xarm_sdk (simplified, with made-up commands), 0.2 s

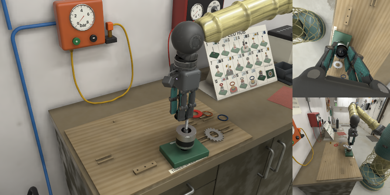R 603 -173 194, 0 0 -100, 91 -41 0, 31. Camera 251 450 654, 53 -68 -51, -78 -62 1
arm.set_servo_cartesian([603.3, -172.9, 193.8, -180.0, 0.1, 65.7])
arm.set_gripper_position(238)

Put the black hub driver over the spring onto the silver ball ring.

arm.set_servo_cartesian([597.8, -184.2, 189.5, -180.0, 0.2, 65.7])
arm.set_gripper_position(0)
